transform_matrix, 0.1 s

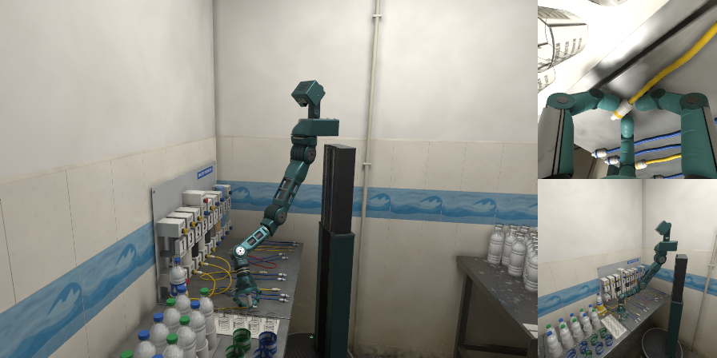R 405 293 1, -17 2 -98, -2 -100 -2, 24, tips 0 -20 136, 18 10 136, -18 10 137. Base. Camera 641 1611 849, -23 -95 -20, -97 23 1
matrix: 0.985 -0.019 -0.173 0.405 -0.015 -1.000 0.024 0.293 -0.173 -0.021 -0.985 0.001; gripper: 0.024; thumb: 0.000 -0.020 0.136; index: 0.018 0.010 0.136; middle: -0.018 0.010 0.137
base: 0.000 0.000 0.000

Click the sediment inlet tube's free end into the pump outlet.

matrix: 0.985 -0.020 -0.174 0.405 -0.016 -1.000 0.025 0.294 -0.174 -0.022 -0.984 0.000; gripper: 0.017; thumb: 0.000 -0.017 0.136; index: 0.014 0.008 0.136; middle: -0.014 0.007 0.137
